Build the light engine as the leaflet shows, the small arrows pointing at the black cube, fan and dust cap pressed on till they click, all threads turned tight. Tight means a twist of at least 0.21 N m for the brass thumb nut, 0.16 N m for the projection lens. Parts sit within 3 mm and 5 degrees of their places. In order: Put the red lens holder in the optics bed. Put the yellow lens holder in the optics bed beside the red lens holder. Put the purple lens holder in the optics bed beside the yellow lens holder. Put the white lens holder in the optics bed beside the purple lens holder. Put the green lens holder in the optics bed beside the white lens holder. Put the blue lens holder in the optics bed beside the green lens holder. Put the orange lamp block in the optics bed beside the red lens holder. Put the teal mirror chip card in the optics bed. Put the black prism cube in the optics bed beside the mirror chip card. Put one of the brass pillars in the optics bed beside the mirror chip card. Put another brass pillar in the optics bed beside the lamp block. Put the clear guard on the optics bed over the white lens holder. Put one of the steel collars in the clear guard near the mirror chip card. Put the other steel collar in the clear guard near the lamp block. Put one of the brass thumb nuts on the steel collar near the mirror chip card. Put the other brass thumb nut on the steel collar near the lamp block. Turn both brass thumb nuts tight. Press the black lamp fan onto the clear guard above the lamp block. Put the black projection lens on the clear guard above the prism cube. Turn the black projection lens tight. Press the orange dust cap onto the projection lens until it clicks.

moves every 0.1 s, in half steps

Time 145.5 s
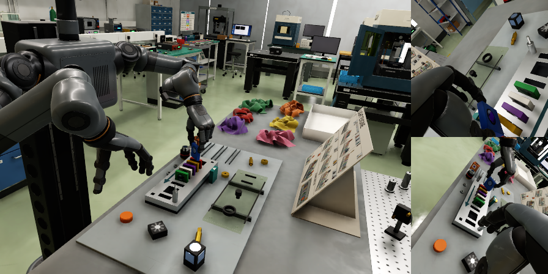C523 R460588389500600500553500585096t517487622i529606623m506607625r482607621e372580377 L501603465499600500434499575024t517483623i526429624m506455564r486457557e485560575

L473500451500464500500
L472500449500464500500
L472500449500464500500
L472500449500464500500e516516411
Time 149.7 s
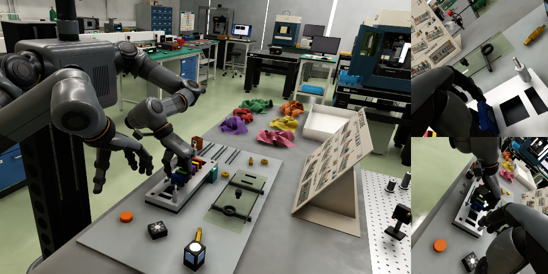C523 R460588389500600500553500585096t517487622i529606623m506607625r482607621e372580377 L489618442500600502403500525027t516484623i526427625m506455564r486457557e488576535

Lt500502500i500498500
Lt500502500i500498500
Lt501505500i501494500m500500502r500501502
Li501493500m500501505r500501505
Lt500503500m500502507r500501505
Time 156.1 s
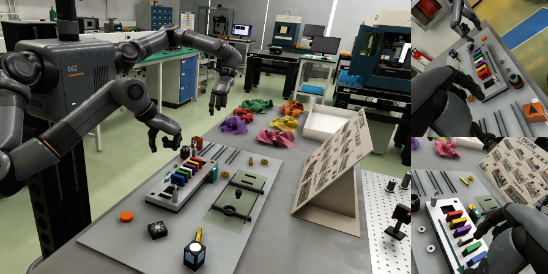C523 R478596447495598517598502521030t517514624i526577625m506544575r487540566e392592388 L518588521499600500528500596035t517489623i527419625m506456575r487460566e461527600

R527514587507536501500m500500501r500500501
R526512588507534501500
R526512588507534501500
R526514588508536498500 L500500500
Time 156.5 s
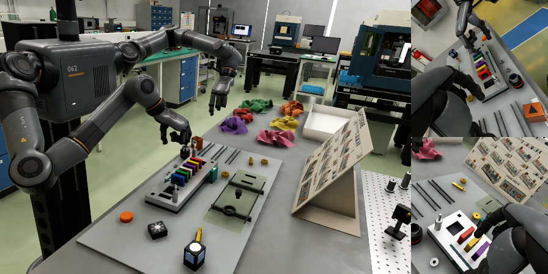C523 R485599468499597524600503492033t516512624i527580625m506544575r487540567e406596400 L518588521499600500528500596035t517489623i527419625m506456575r487460566e461527600

R526514588508536498500
R526512588508536498500
R526512588506536499500e553502574
R526516588505534497500e558480558
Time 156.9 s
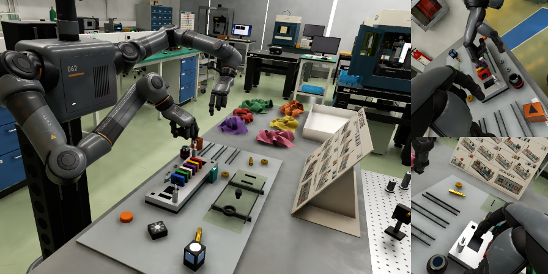C523 R491602487506596528594504466033t516512624i527580625m506544575r487540567e418598416 L518588521499600500528500596035t517489623i527419625m506456575r487460566e461527600

R526520588507534496500e564460544
R525524586507536496500e567448545
R527526585507536496500e562448557
R527528585507536496500e545464576
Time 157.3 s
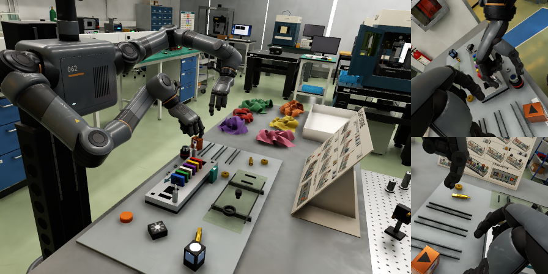C523 R496606504515594530584504445033t516512624i527580625m506544575r487540567e432588427 L518588521499600500528500596035t517489623i527419625m506456575r487460566e461527600

R523528582507534496500e536466581
R519522569506528495500e529464568
R514516551504520496500e522466549
R506510526504510498500e512482528
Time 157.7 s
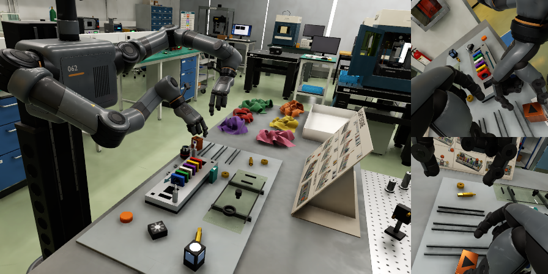C523 R501612520524593529569505428033t516512624i527580625m506544575r487540567e438581442 L518588522499600500528500596035t517489623i527419625m506456575r487460566e461527600

R502502508
hold
R499498498
hold
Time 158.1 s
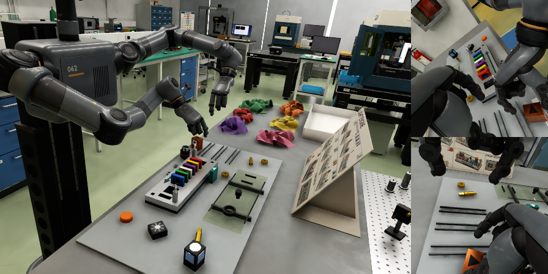C523 R501613522525592530567505426033t516512624i527580625m506544575r487540567e439580443 L518588521499600500528500596035t517489623i527419625m506456575r487460566e461527600

hold
R497510499e502496495 L500492500
R493518499e504494494 L500484500
R493526499498500501500e505488493 L500486500
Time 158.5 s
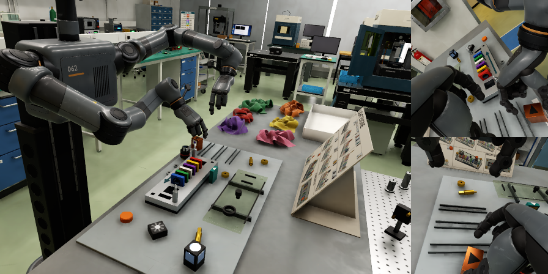C523 R501615522525592529567505426033t516512624i527580625m506544575r487540567e439580442 L518586522499600500528500596035t517489623i527419625m506456575r487460566e461527600

R494530501t501503500i500497500e508484494
R498528501t501504500i500496500m500500499r500500499e508484494 L500508500
R500522500t501512499i499489499m500500497r500500497e506488495 L500516500
Rt500502500i500497500m500500499r500500499 L500512500
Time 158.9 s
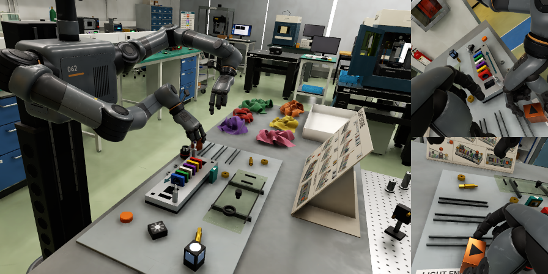C523 R500620522525592529567505426028t517515624i526577625m506544575r487540567e440577442 L518587522499600500528500596035t517489623i527419625m506456575r487460566e461527600

R499502498i500502500m500500501r500500501
Rt500496500
Rt500508499i499492499m500500499r500501500 L499500498
Rt501518497i498481496m500500497r500500497
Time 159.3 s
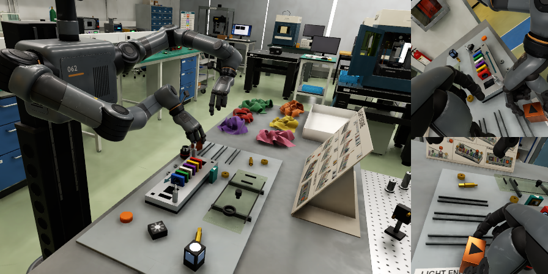C523 R500621522525593529567505426027t517516624i526576625m506544575r487540567e441577441 L518588522499600500528500596035t517489623i527419625m506456575r487460566e461527600

Rt500505500i500496500m500500501r500499500
Rt501505499i500496499m500500501r500499500
Rt502514497i499488497m500500499r500500499
Rt502523494i498479493m500500497r500500497
R500500500t502523494i498478493m500500497
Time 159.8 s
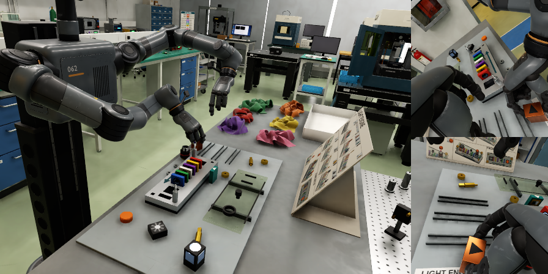C523 R500621522525593529567505426020t517521623i526571624m506544573r487540564e441577441 L518588522499600500528500596035t517489623i527419625m506456575r487460566e461527600

Rt502523494i498478493m500500497r500500497
Rt503523494m500500497r500500497
Rm500500497
Rm500500497r500500497
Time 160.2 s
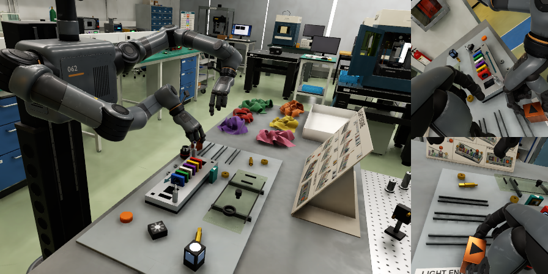C523 R500621522525593529567505426019t516522623i526571624m506544570r487540561e441577441 L518588522499600500528500596035t517489623i527419625m506456575r487460566e461527600

hold
Rt504523494m500500497r500501498
hold
Rm500500497r500501499
hold
Rm500501498r500501499
hold
R499498498
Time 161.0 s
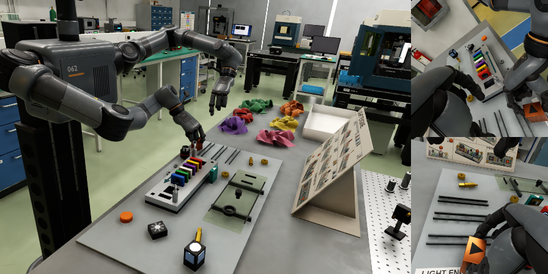C523 R500621522525593529567505426020t516522623i526571624m506545563r487542557e441577441 L518588522499600500528500596035t517489623i527419625m506456575r487460566e461527600

R500488496r500501499e505488493 L500492500
R502474490500498500500e510476484 L500484500
R503456474500494500500e514464464 L499486498
R503444456500492500500e508466445
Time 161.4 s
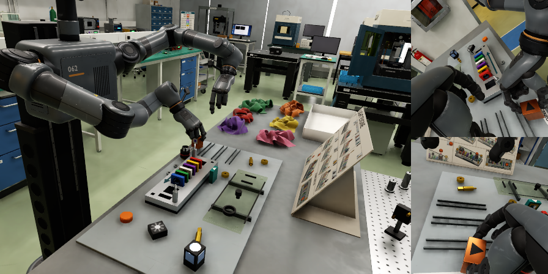C523 R500616520524593529569505427020t515522623i526571624m506545563r486543557e442572438 L518586522499600500528500596035t517489623i527419625m506456575r487460566e461527600

R506438435500488500500e501472426 L497506499
R508438422500486500500e491474411 L497516499
R509440415500484500500t506523494e484476410
R509442415500484500500e477478413 L499504498
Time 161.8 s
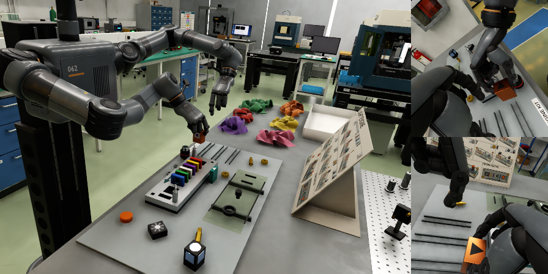C523 R502605507522592531574505433020t515522623i526571624m506545563r486543557e441567420 L518588522499600500528500596035t517489623i527419625m506456575r487460566e461527600

R507450411500484500500
R508464409500482500500e459496418
R509488415500484500500
R508510427500486500500
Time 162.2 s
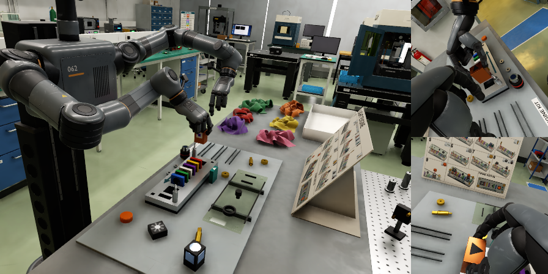C523 R504597488517592534582505443020t515522623i526571624m506545563r486543557e433565402 L518588521499600500528500596035t517489623i527419625m506456575r487460566e461527600

R505526451500490500500
R503538474
R500546491
R499546498
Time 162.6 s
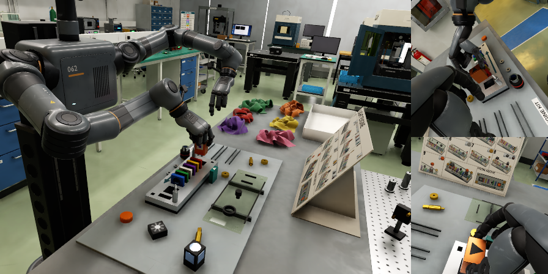C523 R505605478515593535585505448020t515522623i526571624m506545563r486543557e427569397 L518588521499600500528500596035t517489623i527419625m506456575r487460566e461527600

R498538501t507523494e494514501
R497528499e496508500
R497514499e497502499
L498500501
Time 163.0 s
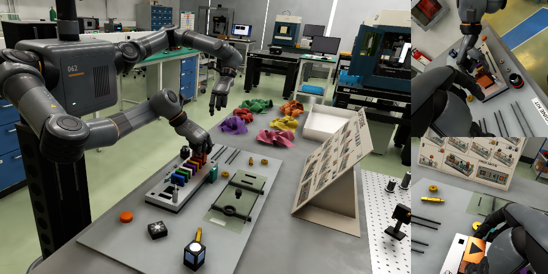C523 R505612478515593535585505448020t517521623i526571624m506545563r486543557e426571397 L518588521499600500528500596035t517489623i527419625m506456575r487460566e461527600

R500496500
hold
hold
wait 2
L497498499
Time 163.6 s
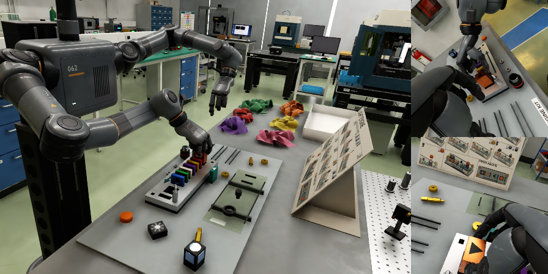C523 R505611478516593535585505448020t517521623i526571624m506545563r486543557e426571397 L518588522499600500528500596035t517489623i527419625m506456575r487460566e461527600

hold
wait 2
R498498501
R498500501499498498500
R498504501497498499500
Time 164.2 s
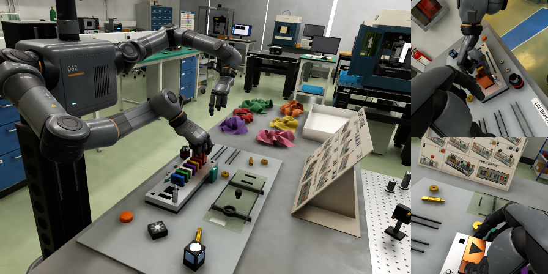C523 R505612479516593534586504449020t517521623i526571624m506545563r486543557e426571397 L518588521499600500528500596035t517489623i527419625m506456575r487460566e461527600

R500504500
R500504500
R500506500
R498506501t504523494
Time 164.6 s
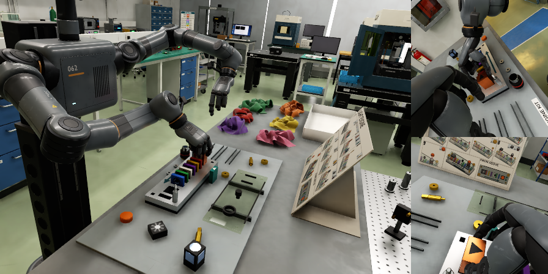C523 R505614479516593534586504449020t518521623i526571624m506545563r486543557e426572398 L518588521499600500528500596035t517489623i527419625m506456575r487460566e461527600

R497504499
hold
hold
hold
R500504500
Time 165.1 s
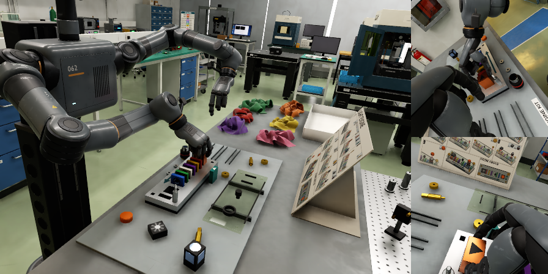C523 R505614479516593534586504449020t517521623i526571624m506545563r486543557e426572398 L518588521499600500528500596035t517489623i527419625m506456575r487460566e461527600

R500512500
R499514498
R499514498t503518496i499483496
R500508500t501506499i499494499
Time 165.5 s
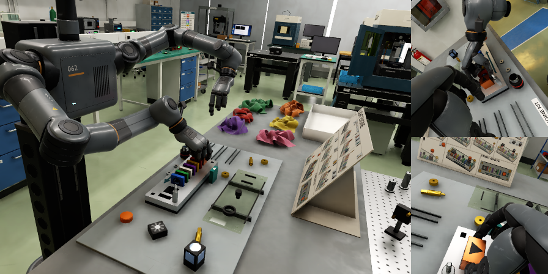C523 R505618479515593534586504449020t517521623i526571624m506545563r486543557e425574398 L518588521499600500528500596035t517489623i527419625m506456575r487460566e461527600

Rt500499500i500501500
Rt500499500i500501500
Rt500498500i500501500
Rt500498500i500502500
Rt500494500i500506500m500500502r500499502
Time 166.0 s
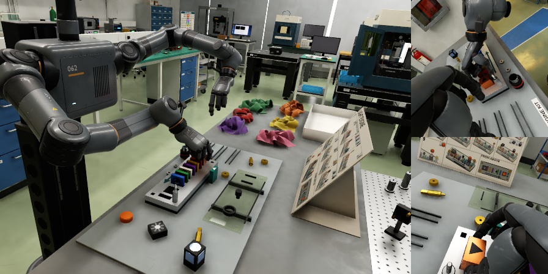C523 R505618479516593534586504449024t517518623i526574625m506545563r486543557e425574398 L518588521499600500528500596035t517489623i527419625m506456575r487460566e461527600

Rt500494500i500507500m500499506r500499505
Ri500504500m500498507r500499505
Rt500498500m500499507r500499505
Rm500500506r500499505
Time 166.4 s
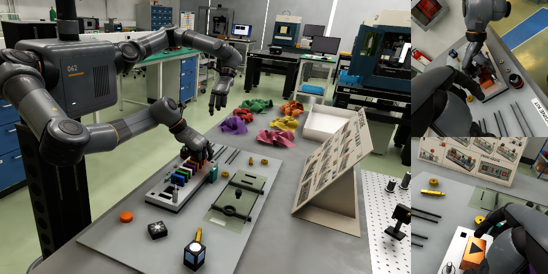C523 R505618479516593534586504449032t517513623i526579625m506543570r487541562e425574398 L518588521499600500528500596035t517489623i527419625m506456575r487460566e461527600

Rr500499505
hold
Rm500500501
hold
R499498498 L499500498t500497500i500503500
R499488498 L499502489499492498500t500492500i499508500
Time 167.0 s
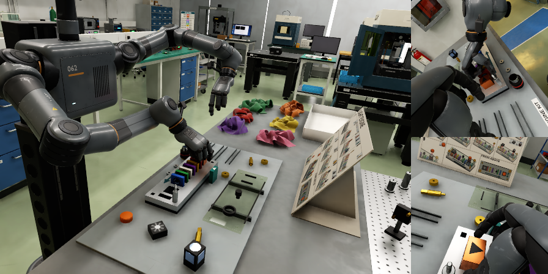C523 R505618479516593534586504449032t517513623i526579625m506544574r487540567e425574398 L518588521499600500528500596035t517489623i527419625m506456575r487460566e461527600

R499474498 L498506479498484496500t500488500i499512500
R496462491498496501500 L498512470499474494500t500489500i499511500
R490460480498490501500e491470473 L497514463498468492500t500499500i500501500
R481464462496480502500 L497514457498466492500t501493499i500508498m500500498r500500499
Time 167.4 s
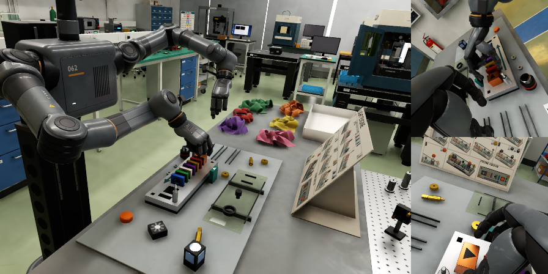C523 R504611477514593534587504452032t517513623i526579625m506544574r487540567e425570395 L518590515503600500510500599017t517477623i526431625m506456575r487460566e460526600

R473472446494472501500 L497516454498464492500t500499500i500502500m500499500r500500501
R470478435492468502500 L497518453497464490500t500497500m500500501
R468480431492464502500 L497516453497464490500t500498500i500501500m500500501r500500501
R466480432492464502500e434452443 L497516454497464490500t501488498i499512497m500500498r500500497
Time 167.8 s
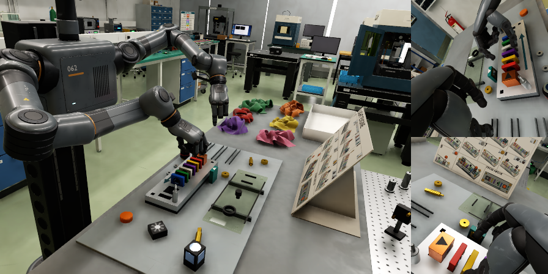C523 R498606463506595530596502473032t517513623i526579625m506544574r487540567e413563383 L517594506509600501484501599014t517475623i525433625m506456575r487460567e460527600

R466480432492464502500e433448451 L496516455497464490500t500499500i500501500m500500499r500500499
R466482432492464502500e433450460 L495516453500464491500t500493498i499507498m500500498r500500498
R465482430492464502500e431448465 L497516453500464491500t499506501i500493502m500500501r500500502e535544485
R467482429491464500500e433448473 L498518452499464489500
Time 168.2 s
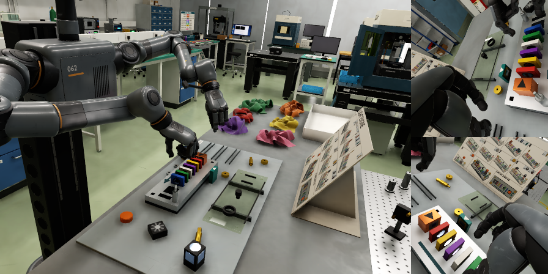C523 R490602448498597525600502499032t517513623i526579625m506544574r487540567e399552374 L517598496514599504458502591005t517469622i525440623m506456573r487460565e466535598

R467480429493464499500e435448477 L498516452501464488500
R465482430493464499500e434450484 L499516453502462490500t500502501m500500501
R465482430490464498500e439456490 L499518453503462492500i500499500
R465480430490464498500e441458494 L501516453504462491500
